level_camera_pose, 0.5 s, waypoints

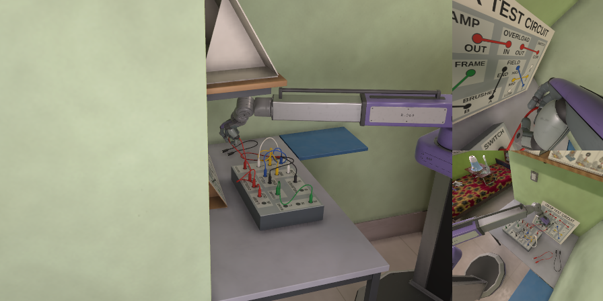R 15 944 1843, 13 99 7, -62 3 78, 5, tips 17 31 104, 18 65 105, 6 36 87, -9 32 78, -18 32 71. Base. Camera 1928, 0 47 88, 100 0 0
R504736711513599507438503578005t500500500i500500500m500500500r500500500l500500500 B500500500

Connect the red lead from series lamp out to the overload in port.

R501738723499600495437503578005t500501500i499500499m500499500r500500499l501500501
